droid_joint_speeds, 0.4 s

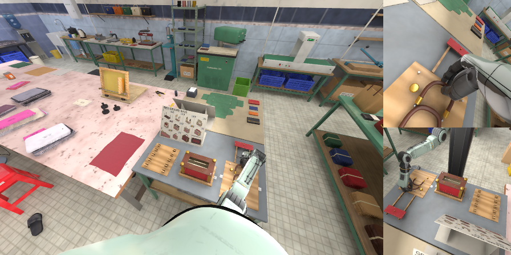R joints 17 28 62 10 -65 -23, 694 -142 43, -19 -2 -98, 98 6 -19, 7, tips 20 42 148, 31 67 150, 8 68 149, -13 49 69. Torso joints 767. Base. Head 23 46. Camera 104 31 940, 64 27 -72, 39 -92 0

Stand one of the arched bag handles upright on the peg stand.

[0.08, -0.32, 0.45, 0.29, 0.32, -0.18, 1.00, 0.000, 0.000, 0.000, 0.000, 0.000, 0.000, 0.000, 0.000, 0.000, 0.000, 0.002, -0.004, 0.000, 0.000, 0.000, 0.000, 0.00, 0.00]
